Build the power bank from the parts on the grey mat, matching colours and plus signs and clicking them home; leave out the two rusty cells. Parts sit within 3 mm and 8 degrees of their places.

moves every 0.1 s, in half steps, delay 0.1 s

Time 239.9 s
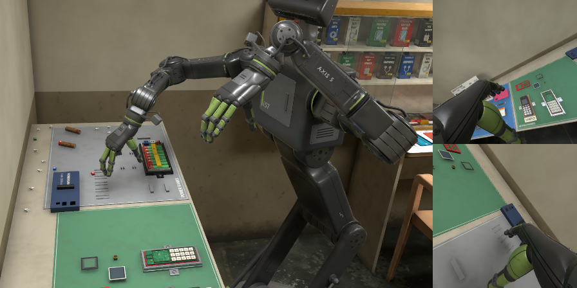C526 R438694595509599508424512436096t516487623i524604625m506606626r490540566l479539560e469640687 L515611491500600501587500550096t515512623i521394624m504394625r487393622l472396602e596604484

B518498564
B515499556
B512499546
B510499535
B507499523
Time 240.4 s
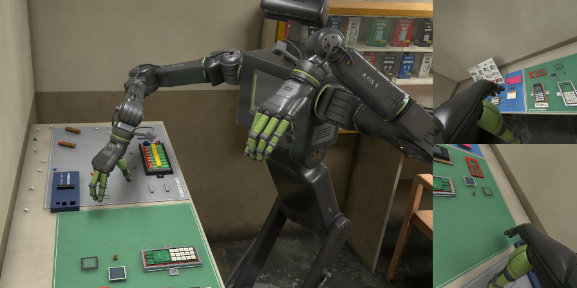C526 R437694563507599510439512421096t516487623i524604625m506606626r490540566l479539560e447640657 L535611478499600501574500567096t515512623i521394624m504394625r487393622l472396602e617604488

B503499510
hold
hold
hold
hold
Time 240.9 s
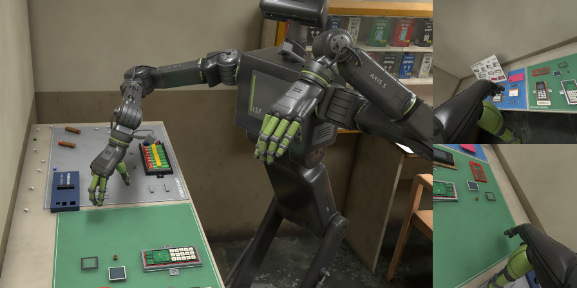C526 R438694559507599510442512420096t516487623i524604625m506606626r490540566l479539560e443640651 L538611477499600500572500569096t515512623i521394624m504394625r487393622l472396602e621604489

hold
R497498503500498500500t500503501i500499500m500499500
R483498514498490500500t499517501i500488500m500488499
R463498527497478503500
R440498542497462503500t500512500i500492499m500489500
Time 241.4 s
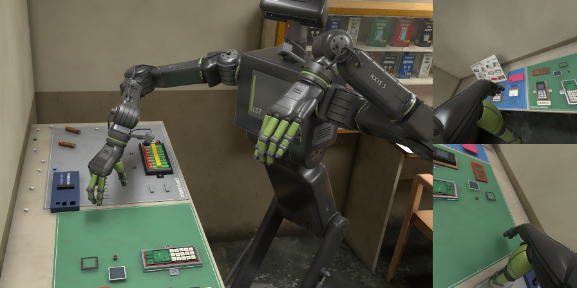C526 R435694560506599510446512417084t515498625i523595627m506599625r490540566l479539560e443640653 L538611476499600501572500569096t515512623i521394624m504394625r487393622l472396602e620604489

R419498552494450501500t500511500i500491500m500488501
R410498557492446502500t500514500i500488500m500488500
R412498554492448502500t500514500i500489500m500488500
R415496553492448502500t500511500i500489500m500488500
R415498553492446502500t500509500i500488500m500488500 L502498502
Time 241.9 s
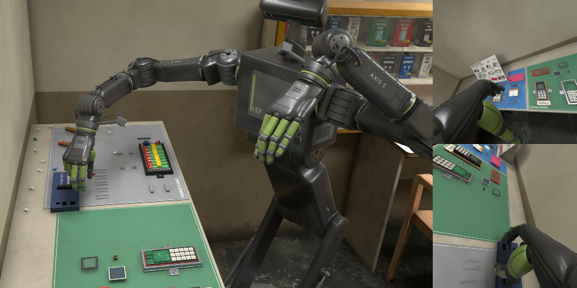C526 R413694574501600506488506401047t515518624i523579626m506581625r490540566l479539560e445636663 L538611477499600500572500569096t515512623i521394624m504394625r487393622l472396602e620604489

R421500550492448500500t500504500i500492500
R439506540494460499500t500503499i500498499m500498499r500500499l500500499
R459508527496472501500t500503500i500497500m500495500r499500500l501500500
R481506514t500501500i500498500m500498500l501500500
R497500505500496502500t500499500i500499500m500499500l500500501
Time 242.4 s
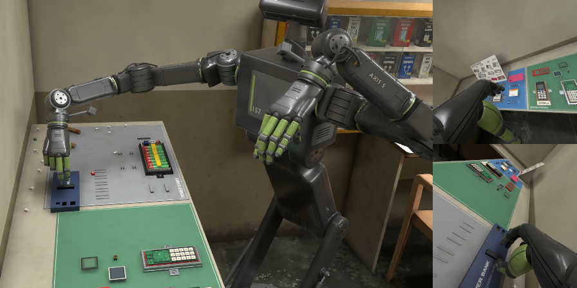C526 R396696584500600500524500403029t515525624i524569625m506570625r490540566l479539559e444639655 L538611477500600501572500569096t515512623i521394624m504394625r487393622l472396602e620604489

Rt500502500i500499500m500499500l499500500
Rt500500501m500499500l500499500
R500498502500500500500t500502500r501500500l501500500
Ri500499500m500499500l501500500
R504506499
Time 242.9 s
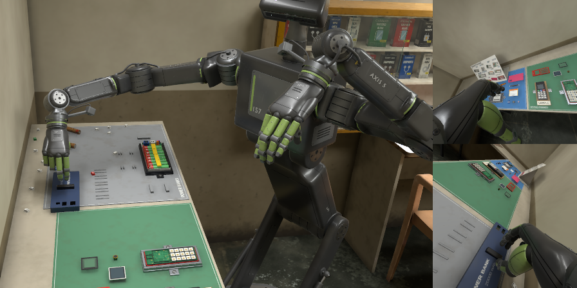C526 R395696584500600500524500403027t515526625i523568625m506568625r490540566l479539560e443639654 L538611477499600500572500569096t515512623i521394624m504394625r487393622l472396602e620604489

R509520496500498500500
R510532498
R506536501
R502528502
R502520502
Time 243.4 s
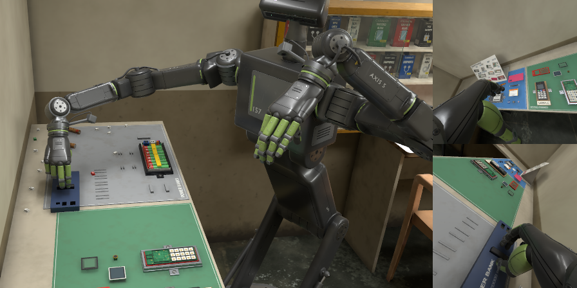C526 R396703583500600500525500403026t515527624i523567625m506568625r490540566l479539560e444642653 L538611477499600501572500569096t515512623i521394624m504394625r487393622l472396602e620604489

R502512500
Rt500501500i500498500m500498500
R500502502t500504500i500496500m500495500
Ri500495500
Rt500505500i500495500m500495500
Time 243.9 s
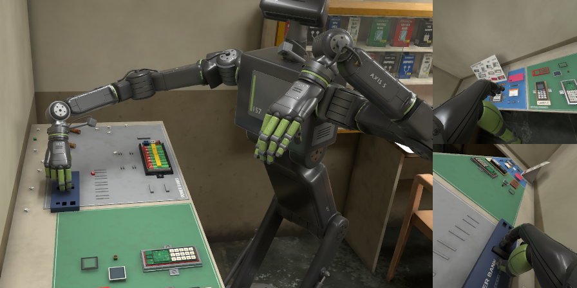C526 R396705583500600500525500403022t515528624i524566626m506564625r490540566l479539560e444644651 L538611477499600501572500569096t515512623i521394624m504394625r487393622l472396602e620604489

R501502504t500504500i500494500m500495500
Rt500504500i500493500m500495500
Rt500499500i500493499m500495500
Ri499491499m500495500
Ri499492499m500499500
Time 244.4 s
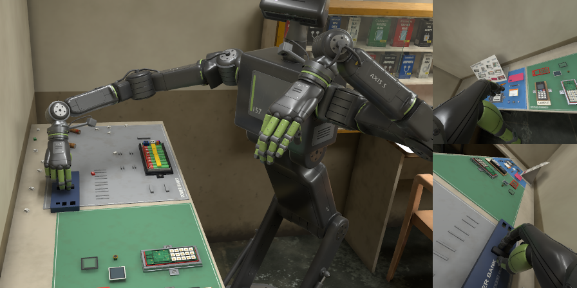C526 R396705583500600499525499403012t515531625i524559626m506558626r490540566l479539560e444644651 L538611477499600501572500569096t515512623i521394624m504394625r487393622l472396602e620604489

Ri500493500
Rt500505499i499497499m500498499
Rt500509498i499496497m500495498r500500498l500500498
Rt501513496i498494496m500494497r500500497
Rt501512497l501500497
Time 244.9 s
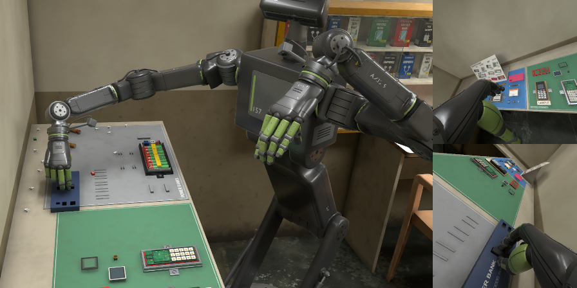C526 R397705583500600499525499403009t515531624i524556626m507556625r490540565l479539559e444644651 L538611477499600501572500569096t515512623i521394624m504394625r487393622l472396602e620604489

Rm499494498r500500497
Rr500500497l501501497
hold
Rr499500497l500500498
R501482506m500494497l500500498e497486507
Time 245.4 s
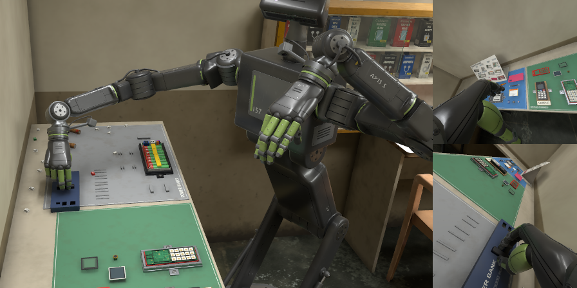C526 R396705583500600500525500403008t515532624i524556625m506556625r491540561l479540555e444644651 L538611477499600501572500569096t515512623i521394624m504394625r487393622l472396602e620604489

R501452506r500500497l500500498e492472512
R500430502
R502428502r500501498l500501498
R502448500
R502476502
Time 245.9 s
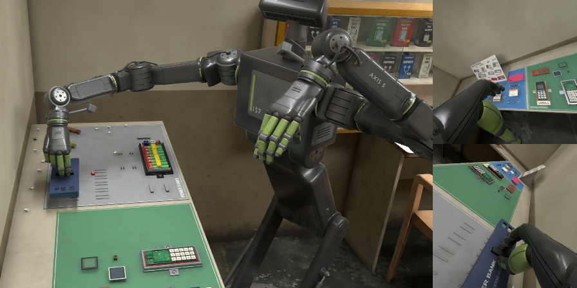C526 R396692583500600500525500403008t515532624i524556625m507555625r490540557l479540552e443638655 L538611477499600501572500569096t515512623i521394624m504394625r487393622l472396602e620604489

R502494500i499494498r500501499l500501499
hold
hold
Rm499494497r499502499
hold
R504496501
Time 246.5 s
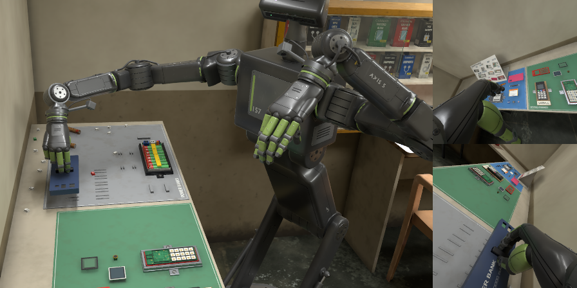C526 R396691583500600500525500403008t515532624i524555625m506555625r490542556l478542551e443637655 L538611477500600501572500569096t515512623i521394624m504394625r487393622l472396602e620604489

hold
hold
hold
B499503496
B498509486
B496518473
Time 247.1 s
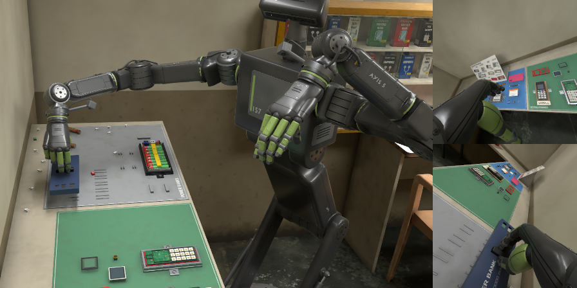C526 R397691584500600500525500403008t515532624i524555625m506555625r490543556l478542551e444637655 L537611477500600500572500569096t515512623i521394624m504394625r487393622l472396602e620604489

B494527461
B492535450
B491541441
B491546433
B491550428
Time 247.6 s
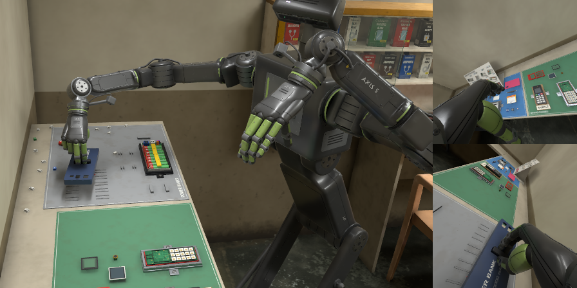C526 R408690601500600500509500400008t515532624i524555625m506555625r490543556l478542551e465637665 L530611473499600501582500557096t515512623i521394624m504394625r487393622l472396602e614604472

Ri499495499m500493497 B490552425
B490552424
B490551425
B491549428
B491545434
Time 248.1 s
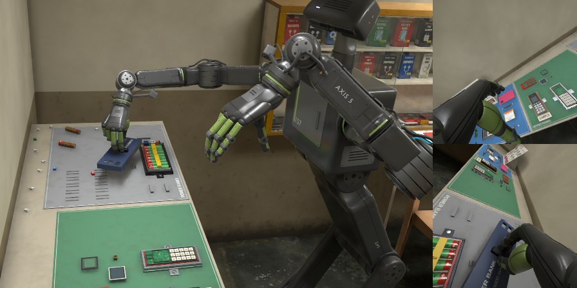C526 R434691627500600500481500402008t515532624i524556626m507555625r490543556l478542551e506637672 L516611470500600501595500531096t515512623i521394624m504394625r487393622l472396602e595604446

B492540442
B493533451
B495526462
B496517474
B498509487
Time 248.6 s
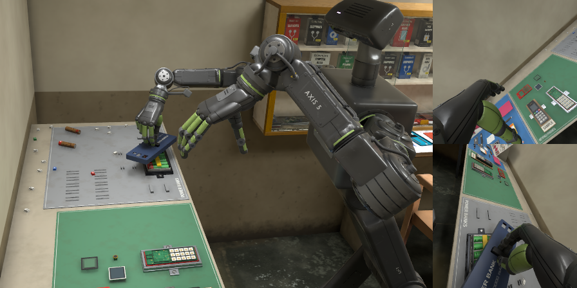C526 R457690641500600500462500408008t515532624i524555626m507555625r490543556l478542551e537637670 L505611470500600501599500511096t515512623i521394624m504394625r487393622l472396602e577604431

hold
hold
hold
hold
hold
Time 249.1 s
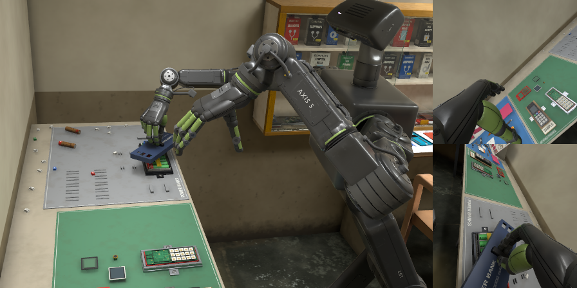C526 R459691643500600500459500409008t515532624i524555626m507555625r490543556l478542551e540637670 L503611472500600501600500509096t515512623i521394624m504394625r487393622l472396602e575604430

hold
hold
Rt501512496
hold
hold
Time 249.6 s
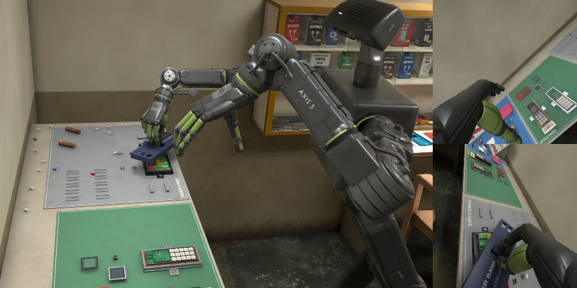C526 R459691643500600500459500409008t515532624i524556626m507555625r490543556l478542551e540637670 L503611471500600501600500509096t515512623i521394624m504394625r487393622l472396602e575604430

R502496500500506500500
R502496502500514500500
R503498503500524500500
R503498503500534500500
R503498503500546502500
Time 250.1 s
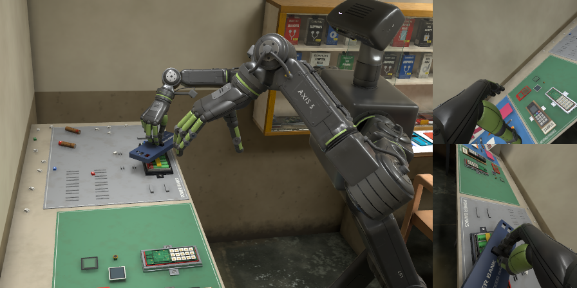C526 R459691643500600500450500413008t515532624i524556626m507555625r490543556l478542551e543637672 L503611471500600501600500509096t515512623i521394624m504394625r487393622l472396602e575604430

R501496506500556502500
R502496508500564500500
R502496508500570500500
R499496506500574500500
R499496504500574500500
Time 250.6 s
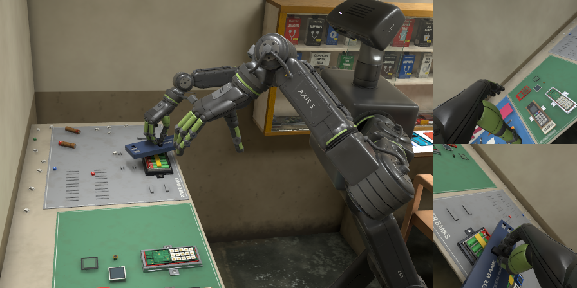C526 R459691645500600500413500451008t515532624i524556626m507555625r490543556l478542551e551634679 L503611471500600501600500509096t515512623i521394624m504394625r487393622l472396602e575604430

R499496506500576502500
R500496508500580502500
R500496508500582500500
R500496508500582500500
R500496508500584502500m499492496
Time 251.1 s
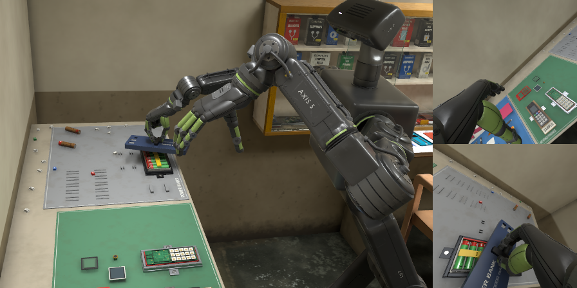C526 R458690647500600500402500520008t515532624i524556626m507555625r490543556l478542551e551634678 L503611471500600501600500509096t515512623i521394624m504394625r487393622l472396602e575604430

R500498508500582502500
R500498508500580500500
R502496508500574498500
R501496506500564498500e456508456
R501498506502554500500
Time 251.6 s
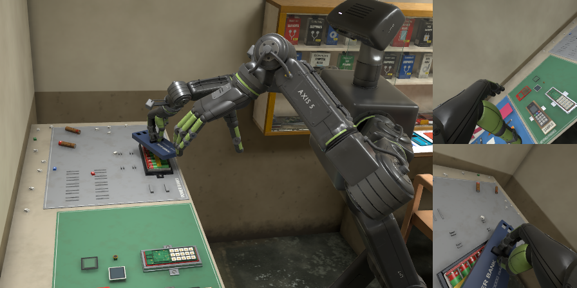C526 R458690649499600499441500581008t515532624i524556626m506555625r490543556l478542551e540639669 L503611471500600501600500509096t515512623i521394624m504394625r487393622l472396602e575604430

R503498503502544500500
R503498503500532500500
R502500502500520500500
R502506502
R502510502
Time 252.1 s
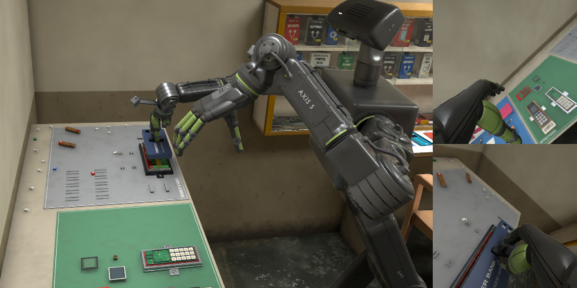C526 R458690650500600500474500597008t515532624i524556626m506555625r490543556l478542551e533641662 L503611471500600501600500509096t515512623i521394624m504394625r487393622l472396602e575604429

R502508502
hold
R502498500
hold
R500502500
R497514503502496500500e495498495
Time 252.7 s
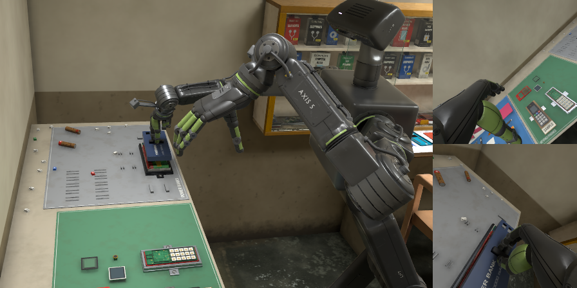C526 R458692650500600500475500597008t515532624i524556626m506555625r490543556l478542551e533641661 L503611471500600501600500509096t515512623i521394624m504394625r487393622l472396602e575604429

R497524503504494499500
R498524500
R500520500
R502512502
R502508500
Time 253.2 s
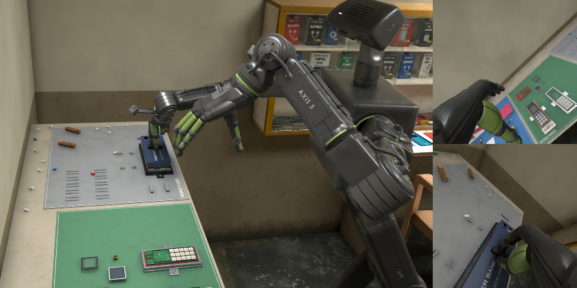C526 R456698650500600502472498596008t515532624i524556626m506555625r490543556l478542551e533643660 L503611471500600501600500509096t515512623i521394624m504394625r487393622l472396602e575604430

R499504496502500500500
R497500495503500495500
R495500495505500493500
R497502495506500490500
R502502498
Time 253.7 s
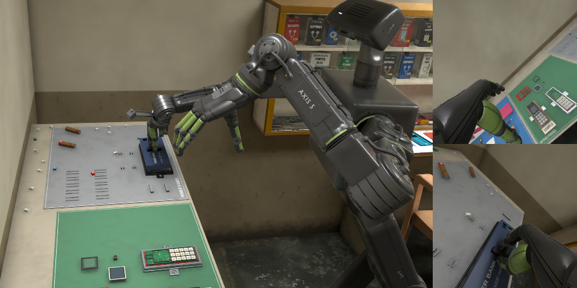C526 R456700650503600504472497596008t515532624i524556626m506555625r490543556l478542551e531643657 L503611471500600501600500509096t515512623i521394624m504394625r487393622l472396602e575604430

R504500501
R508502507
R508500510498500502500
R508502508497500505500
R505502503493500508500i499497499
